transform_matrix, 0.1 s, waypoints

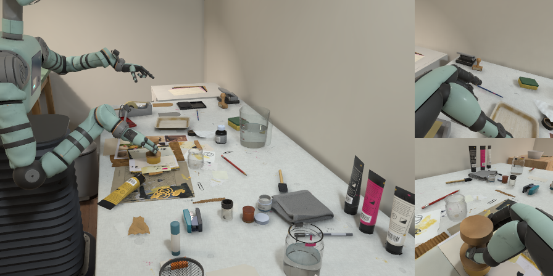R 491 -230 63, 64 27 -72, 39 -92 1, 20, tips 14 18 105, 20 50 106, 7 51 106. L 517 262 203, 47 -67 -57, -82 -57 0, 61, tips 13 11 103, 13 -89 104, 5 -36 62. Base. Camera 380 -1400 575, 24 90 -37, 97 -25 0
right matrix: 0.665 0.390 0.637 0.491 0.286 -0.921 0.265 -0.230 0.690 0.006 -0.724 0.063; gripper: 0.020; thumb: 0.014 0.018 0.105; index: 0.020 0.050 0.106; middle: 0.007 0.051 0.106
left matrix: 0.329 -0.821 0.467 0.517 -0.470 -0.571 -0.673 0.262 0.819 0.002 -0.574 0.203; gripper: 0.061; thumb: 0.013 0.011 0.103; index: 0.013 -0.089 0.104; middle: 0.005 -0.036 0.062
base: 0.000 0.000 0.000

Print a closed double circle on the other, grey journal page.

right matrix: 0.667 0.391 0.634 0.492 0.284 -0.921 0.268 -0.224 0.689 0.002 -0.725 0.078; gripper: 0.005; thumb: 0.015 0.035 0.101; index: 0.018 0.040 0.102; middle: 0.005 0.044 0.104
left matrix: 0.329 -0.821 0.467 0.517 -0.471 -0.571 -0.673 0.262 0.819 0.001 -0.574 0.203; middle: 0.005 -0.037 0.062
base: -0.001 -0.001 0.000
